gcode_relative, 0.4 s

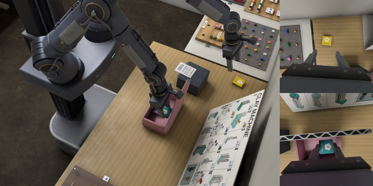R 519 -98 878, 24 0 -97, 0 -100 0, 45. L 700 271 887, 32 -6 -94, -17 -99 0, 64. Base. Camera 704 -685 1896, -26 50 -83, 89 46 0

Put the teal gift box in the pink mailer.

T1 G91 G1 X0.0 Y0.0 Z0.0 A0.0 B0.0 C0.0 S41.8
T2 G91 G1 X24.1 Y-1.4 Z-13.9
